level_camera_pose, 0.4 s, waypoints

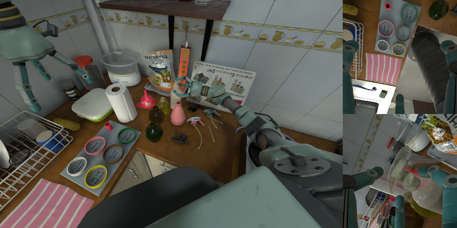R 39 474 642, -90 8 43, 8 100 -1, 67, tips 0 -40 147, 37 21 146, -36 21 146. L -324 229 304, 0 100 0, 92 0 39, 142, tips 0 82 147, 71 -41 147, -71 -41 147. Base. Head -23 49. Camera 671, 0 75 66, 100 0 0
R510619411410508543508600499067t500500500i500500500m500500500 L419557326500600500592500539142t500500500i500500500m500500500 B500500500 E500500

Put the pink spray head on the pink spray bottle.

R511618410411508544507600498067t500498500i499499500 B500500501 E502500
